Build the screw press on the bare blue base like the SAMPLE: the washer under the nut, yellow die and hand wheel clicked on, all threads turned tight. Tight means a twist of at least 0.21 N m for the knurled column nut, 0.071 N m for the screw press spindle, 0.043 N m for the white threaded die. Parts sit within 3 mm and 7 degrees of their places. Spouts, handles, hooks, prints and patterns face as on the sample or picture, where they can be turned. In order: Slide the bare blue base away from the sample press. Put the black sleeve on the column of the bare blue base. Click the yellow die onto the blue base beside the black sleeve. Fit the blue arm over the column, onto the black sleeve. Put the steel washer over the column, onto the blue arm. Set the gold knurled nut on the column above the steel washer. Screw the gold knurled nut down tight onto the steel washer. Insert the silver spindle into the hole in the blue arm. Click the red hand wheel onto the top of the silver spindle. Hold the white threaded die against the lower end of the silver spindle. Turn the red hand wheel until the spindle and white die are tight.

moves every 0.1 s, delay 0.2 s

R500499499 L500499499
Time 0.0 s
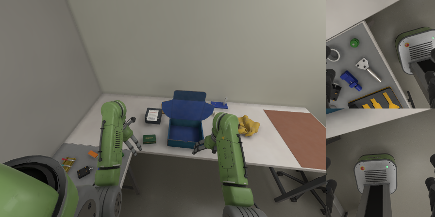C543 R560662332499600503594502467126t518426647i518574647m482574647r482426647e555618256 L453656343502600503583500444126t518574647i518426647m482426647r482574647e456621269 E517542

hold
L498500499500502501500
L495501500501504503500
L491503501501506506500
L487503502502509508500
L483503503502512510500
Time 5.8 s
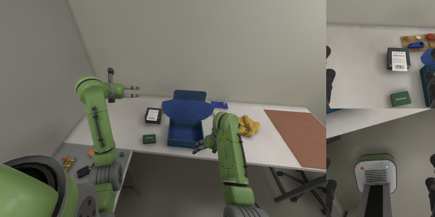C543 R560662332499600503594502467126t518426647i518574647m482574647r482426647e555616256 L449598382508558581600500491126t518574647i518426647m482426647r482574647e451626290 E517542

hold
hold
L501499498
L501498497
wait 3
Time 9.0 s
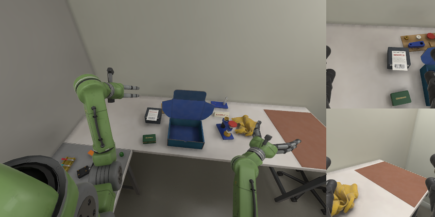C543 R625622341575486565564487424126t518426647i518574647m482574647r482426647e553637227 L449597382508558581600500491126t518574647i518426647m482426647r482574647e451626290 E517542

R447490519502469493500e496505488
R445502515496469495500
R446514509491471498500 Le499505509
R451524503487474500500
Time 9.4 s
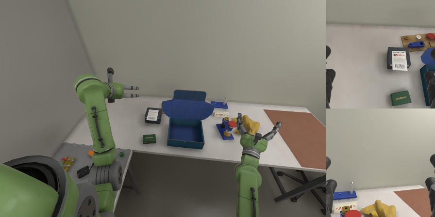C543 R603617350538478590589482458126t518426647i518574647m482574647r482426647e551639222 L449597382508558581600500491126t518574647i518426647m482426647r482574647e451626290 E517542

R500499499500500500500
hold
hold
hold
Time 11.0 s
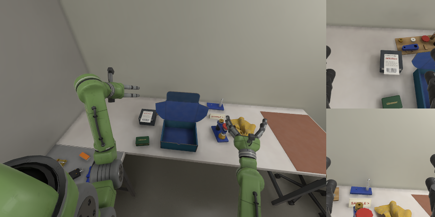C543 R597619351529481594592480468126t518426647i518574647m482574647r482426647e551638220 L450597382508558581600499491126t518574647i518426647m482426647r482574647e451627293 E517542

B530460503
B533457503
B535453504
B537450504
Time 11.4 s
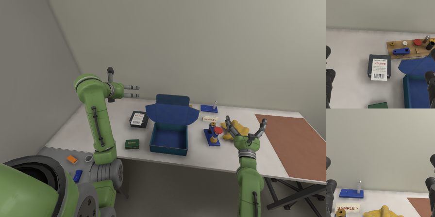C543 R597619351529481594592480468126t518426647i518574647m482574647r482426647e551638221 L450597382508558581600499491126t518574647i518426647m482426647r482574647e452627293 E517542

B539448504
B541447504
B542445505
B543443505
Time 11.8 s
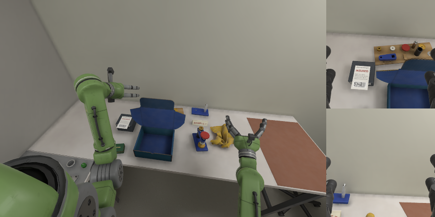C543 R597619351529481594592480468126t518426647i518574647m482574647r482426647e551638221 L450597382508558581600499491126t518574647i518426647m482426647r482574647e451627293 E517542

B544441505
B545441505
B546440505
B546440505
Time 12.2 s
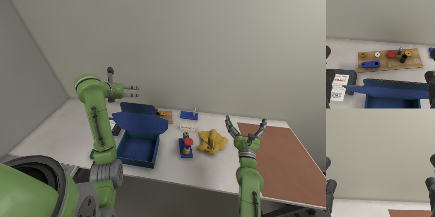C543 R597619351529481594592480468126t518426647i518574647m482574647r482426647e551637220 L450597382508558581600499491126t518574647i518426647m482426647r482574647e451627293 E517542

R500500499 B545440505
B545440504
B545441504
B544442505
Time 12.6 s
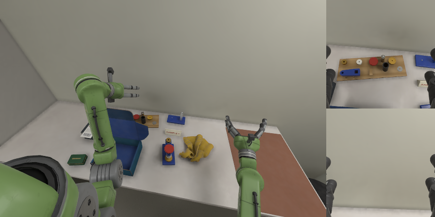C543 R597619351529481594592480468126t518426647i518574647m482574647r482426647e551638220 L449597382508558581600500491126t518574647i518426647m482426647r482574647e451627292 E517542

B543443505
B542444505
B541447504
B539449504
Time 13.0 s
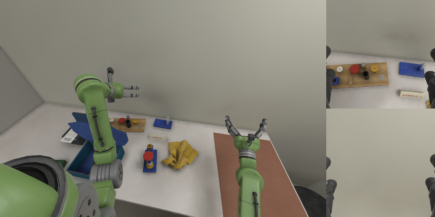C543 R597619351529481594592480468126t518426647i518574647m482574647r482426647e550638220 L449597381508558581600500491126t518574647i518426647m482426647r482574647e451627292 E517542

B537451504
B535454504
B533457503
B530460503
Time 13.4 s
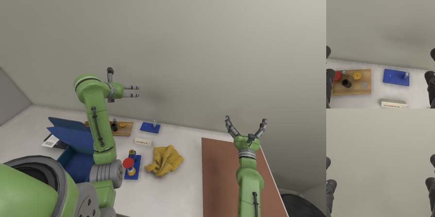C543 R597619350529481594592480468126t518426647i518574647m482574647r482426647e550638220 L449597381507558581600500491126t518574647i518426647m482426647r482574647e450627292 E517542

B527463503
B525467503
B522471502
B519475502
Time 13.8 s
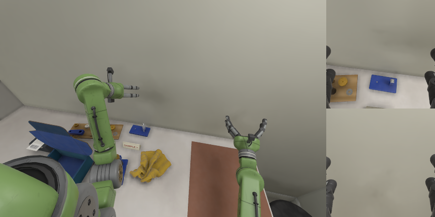C543 R597619350529481594592480468126t518426647i518574647m482574647r482426647e550638220 L449597381507558581600500491126t518574647i518426647m482426647r482574647e450627292 E517542

B516479502
B513483502
B510487501
B506491500
